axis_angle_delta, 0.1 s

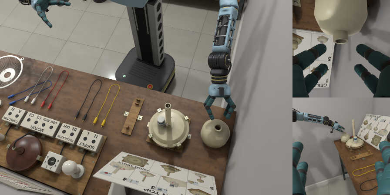R 399 -123 1158, 10 99 -7, 99 -11 -13, 112, tips 19 -66 131, 19 66 131, -19 66 131, -19 -66 131. L 462 683 955, 67 37 -65, -48 88 0, 44, tips 19 30 131, 19 -30 131, -19 -31 131, -19 30 131. Base. Camera 883 670 1852, -36 -29 -89, -47 88 -10

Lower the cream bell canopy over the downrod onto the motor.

right position: 0.0 0.0 0.0; rotation: 0.15 0.98 0.11 0.1
left position: 0.1 0.0 -0.1; rotation: -0.72 -0.49 0.49 0.1; gripper: 4.4; thumb: 0.0 0.0 0.0; index: 0.0 0.0 0.0; middle: 0.0 0.0 0.0; ring: 0.0 0.0 0.0
base: 0.0 0.0 0.0
